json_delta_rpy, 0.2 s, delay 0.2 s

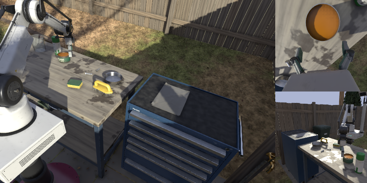R 784 409 981, 0 0 -100, 73 69 1, 126. Base. Camera -196 -704 1669, 73 30 -61, 46 -88 11

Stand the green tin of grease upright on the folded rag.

{"arm": {"position": {"x": -10.5, "y": 16.1, "z": -2.5}}}
